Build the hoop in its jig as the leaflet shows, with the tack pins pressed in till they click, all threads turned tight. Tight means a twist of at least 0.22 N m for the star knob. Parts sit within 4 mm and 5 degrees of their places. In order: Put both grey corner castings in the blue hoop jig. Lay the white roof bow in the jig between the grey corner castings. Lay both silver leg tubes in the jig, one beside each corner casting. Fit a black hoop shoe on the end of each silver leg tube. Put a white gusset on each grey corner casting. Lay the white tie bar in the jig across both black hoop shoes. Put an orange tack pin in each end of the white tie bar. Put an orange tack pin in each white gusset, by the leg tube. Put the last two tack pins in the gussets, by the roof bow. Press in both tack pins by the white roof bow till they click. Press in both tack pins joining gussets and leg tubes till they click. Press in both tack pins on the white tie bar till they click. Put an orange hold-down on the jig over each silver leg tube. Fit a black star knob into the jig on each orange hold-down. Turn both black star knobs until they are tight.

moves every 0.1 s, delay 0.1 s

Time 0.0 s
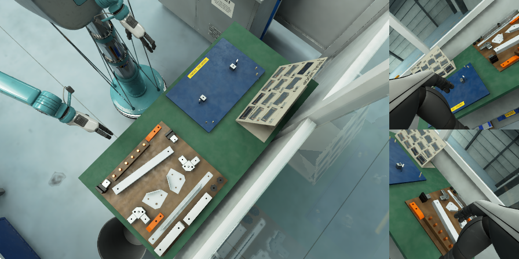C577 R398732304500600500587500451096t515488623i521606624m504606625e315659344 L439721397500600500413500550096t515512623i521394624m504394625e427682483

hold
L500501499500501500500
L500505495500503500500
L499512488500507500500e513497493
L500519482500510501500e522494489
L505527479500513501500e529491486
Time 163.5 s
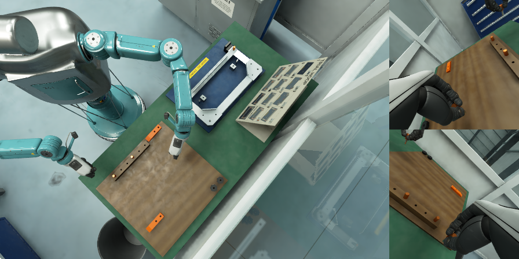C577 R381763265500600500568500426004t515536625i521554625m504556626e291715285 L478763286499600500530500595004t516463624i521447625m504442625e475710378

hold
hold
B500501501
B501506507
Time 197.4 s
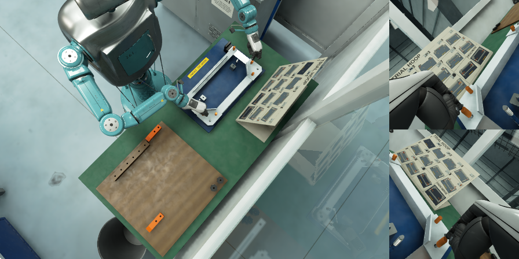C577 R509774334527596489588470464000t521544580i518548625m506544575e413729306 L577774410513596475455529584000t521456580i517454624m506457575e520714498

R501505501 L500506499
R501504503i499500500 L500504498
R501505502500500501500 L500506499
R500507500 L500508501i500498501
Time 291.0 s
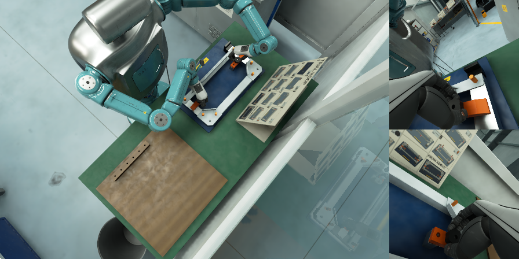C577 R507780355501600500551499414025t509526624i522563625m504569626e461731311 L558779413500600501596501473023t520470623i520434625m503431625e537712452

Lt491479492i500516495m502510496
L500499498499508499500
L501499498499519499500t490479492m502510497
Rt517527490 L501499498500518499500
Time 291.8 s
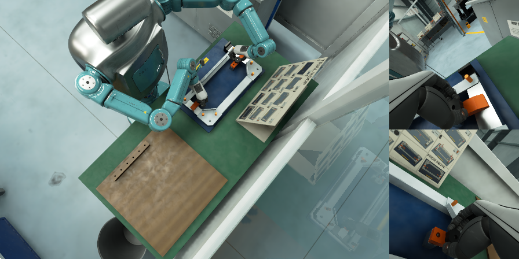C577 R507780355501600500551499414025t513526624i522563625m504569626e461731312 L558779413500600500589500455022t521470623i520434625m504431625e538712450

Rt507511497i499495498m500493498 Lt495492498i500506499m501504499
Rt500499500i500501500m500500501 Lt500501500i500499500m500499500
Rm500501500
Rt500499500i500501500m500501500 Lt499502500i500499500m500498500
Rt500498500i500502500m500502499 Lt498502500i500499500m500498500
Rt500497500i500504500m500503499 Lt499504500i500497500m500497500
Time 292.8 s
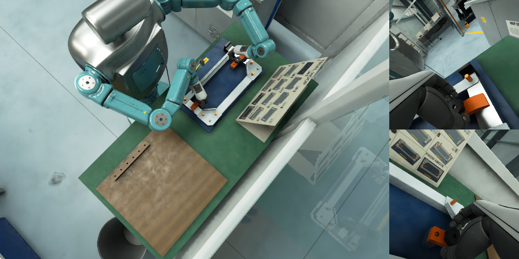C577 R506780355500600500550500413042t514518624i522574625m505577625e461731312 L558779412501600500589500454040t519480624i520425625m503424625e538711450

R500496500 L500495500t498501500
R500491500e503491499 L500486500
R500482500e505479498 L500472500
R500472501e507469497 L500460500
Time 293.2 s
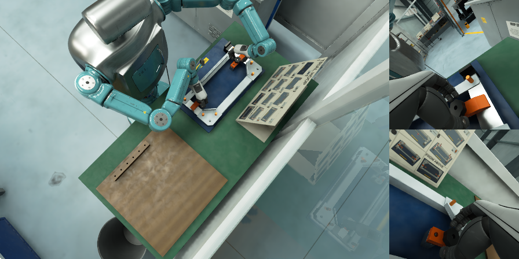C577 R506777355500600500550500413043t515518624i521576625m505576625e463727311 L558775412500600500589500454042t516482624i521425625m504424625e538709451

R500466501e507465497 L500461500
R500467500e505467498 L500472500e500484501
R500474499e503473499 L501485500e499487499
R500483500e501481499
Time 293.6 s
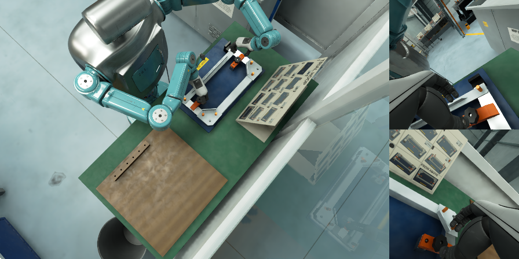C577 R506765355500600500550500413043t515518624i521576625m505576625e465716310 L558762412501600500589499454042t515482624i521425625m504424625e537703452

R500492500e501489501
hold
R500500500
hold
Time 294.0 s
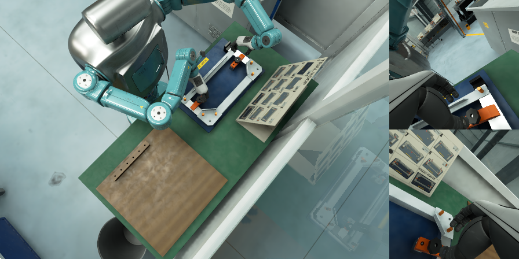C577 R506760355500600500550500413043t515518624i521576625m505576625e465710310 L558760412501600500589500454042t515482624i521425625m504424625e537702452

Lt500501500i500499500m500499500
L500500500500499500500t500503500i500497500m500497500
L500500500500496500500
L499500500500491500500
L499500500500486500500
L500500500500482500500t500501500
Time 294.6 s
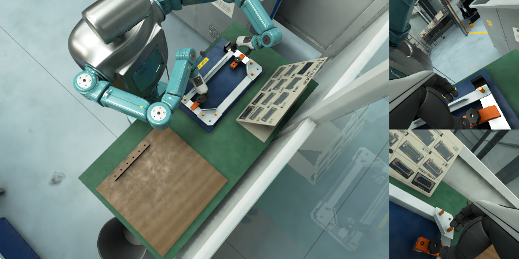C577 R506760355500600500550500413043t515518624i521576625m505576625e465710310 L558760412501600500592500460048t515484624i521422625m504421625e537702453

L500500500500480500500
L499500500500480500500
L499500500499480500500
L499500499499481500500
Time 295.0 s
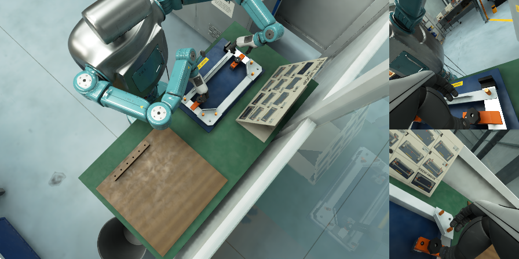C577 R506760355500600500550500413043t515518624i521576625m505576625e465710310 L558760412501600501599500487048t515485624i521422625m504421625e537703457

L499500500500481500500e497497512
L499500500500480500500
L499499500499480500500
L499500500499480501500
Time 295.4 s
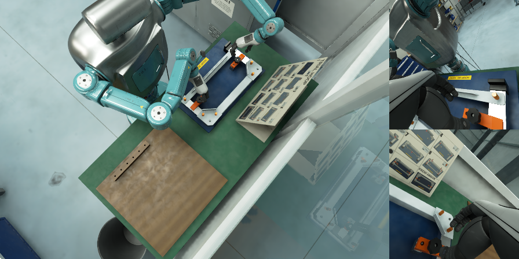C577 R506760355500600500550500413043t515518624i521576625m505576625e465710310 L557760412501600501599499516048t515485624i521422625m504421625e535703462

L500500500500480500500
L500500500500480500500
L499500500500480500500
L499503500500481500500
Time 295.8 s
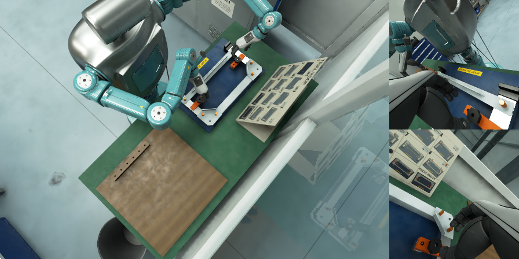C577 R506760355500600500550500413043t515518624i521576625m505576625e465710310 L557760412500600500590499544048t515485624i521422625m504421625e533704469

L499507500500481500500
L499517500499481500500
L499527500499482500500e493507514
L500527501500486500500e496505508
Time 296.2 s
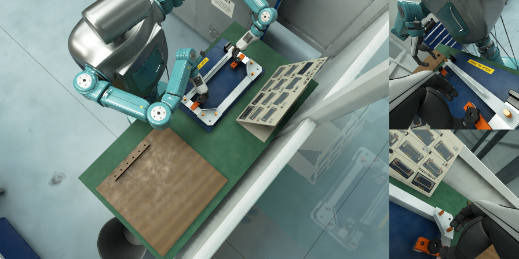C577 R506760355500600500550500413043t515518624i521576625m505576625e465710310 L557764412500600500573499568049t515485624i521422625m504421625e530706476

L500519500500491500500
L500510500
hold
L500501500
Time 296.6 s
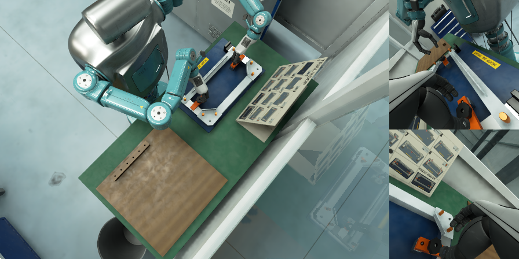C577 R506760355500600500550500413043t515518624i521576625m505576625e465710310 L557772412500600501562500578049t515485624i521422625m504421625e528707478

L500500500500500500500
hold
L500501500499502500500
L500503499499505500500
L499508499500505500500
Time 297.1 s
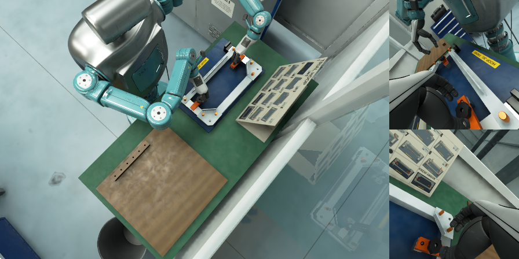C577 R506760355500600500550500413043t515518624i521576625m505576625e465710310 L557773412500600500563500577049t515485624i521422625m504421625e528708478

L500513500500504500500
L500514501
L500511500
L500507499
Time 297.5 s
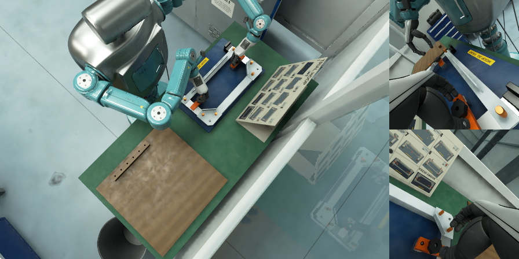C577 R506760355500600500550500413043t515518624i521576625m505576625e465710310 L557777412500600500568501574049t515485624i521422625m504421625e530709476

hold
hold
Lt500499500i500501500m500501500
Lt500493500i500507500m500507500
Lt500488500i500512500m500512500
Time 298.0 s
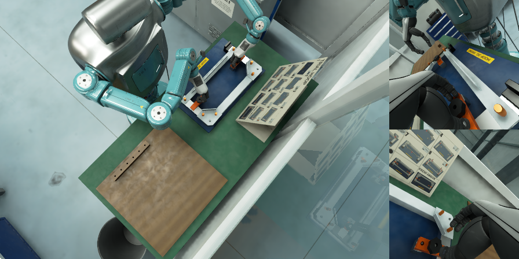C577 R506760355500600500550500413043t515518624i521576625m505576625e465710310 L557779412500600500568500574048t515485624i521422625m504421625e530710476

Lt500488500i500512500m500512500
Lt500489500m500511500
Lt500494498i499503499m500500499
Lt501484495i499509497m500503497
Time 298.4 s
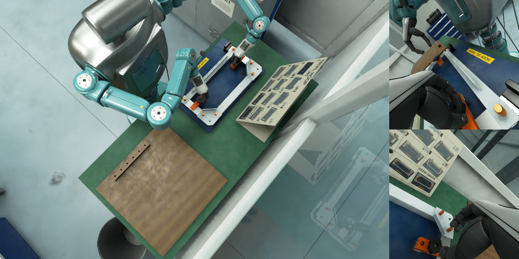C577 R506760355500600500550500413043t515518624i521576625m505576625e465710310 L557779412500600500568500574029t515476625i522432626m504432626e530710476

Lt503474491i499515495m500506496
hold
L500499500t503474491i499518494m500510497
hold
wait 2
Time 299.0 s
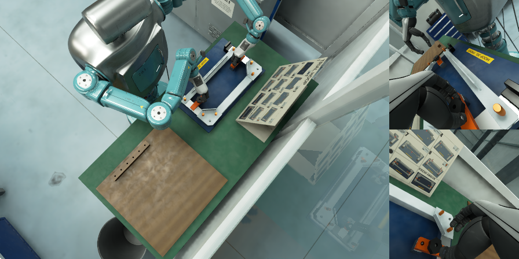C577 R506760355500600500550500413043t515518624i521576625m505576625e465710310 L557779412500600500568500574027t515474624i521433625m504432625e530710476

hold
hold
L500498499
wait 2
L500498499500511500500
L501498500500524500500
L501499500500537500500e513498468
L501499500500544500500
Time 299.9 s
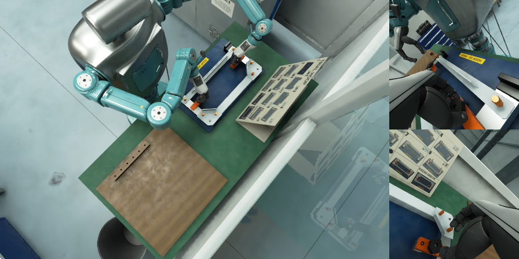C577 R506760355500600500550500413043t515518624i521576625m505576625e465710310 L557779412500600499583501556025t519473624i521433625m503433625e532711472

L501498500500540500500t496476492
L500498500500531500500t492477492
L500498501501518499500t488478492i500518494
L500498501501508499500
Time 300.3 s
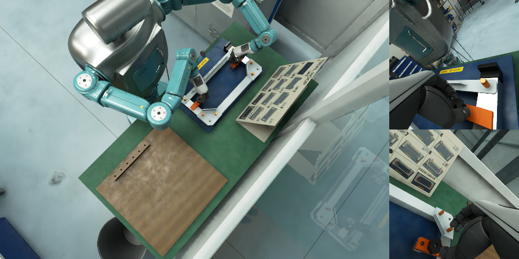C577 R506760355500600500550500413043t515518624i521576625m505576625e465710310 L557779412499600499600501508021t527470623i520433625m503435624e536711459

Lt484479492m502506498
hold
Lt492484495i501514496m501505498
Lt495494499i500505499m500502499
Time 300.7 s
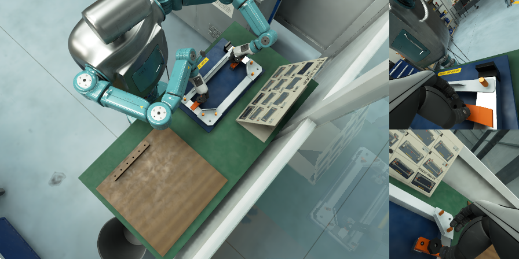C577 R506760355500600500550500413043t515518624i521576625m505576625e465710310 L557779412500600499600501505022t527471623i520433625m503435624e536711458

Lt500501500i500499500m499500500
Li499499500m500499500
Lt499502500i500498500m500498500
Lt499502500i500498500m501498500
Lt497507500i500495500m501494500
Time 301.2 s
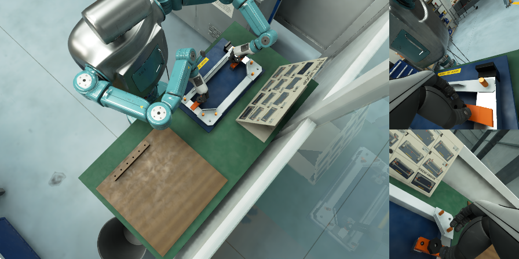C577 R506760355500600500550500413043t515518624i521576625m505576625e465710310 L557779412500600500600500504026t527473624i520431625m502432625e536711458

Lt493509501i501493500m501491500
Lt492507501i501495500m501492500
Lt493504500i501498500m501497500
L500499500t495502500
